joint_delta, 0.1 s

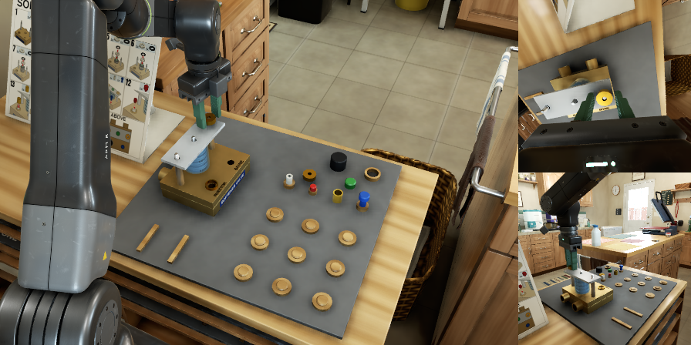R joints -19 46 74 0 60 120, 612 121 974, 0 0 -100, 98 -18 0, 38. Torso joints 508. Base. Camera -120 -365 1677, 63 32 -71, 44 -90 -1

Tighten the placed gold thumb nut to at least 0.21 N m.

R500500500499501246500
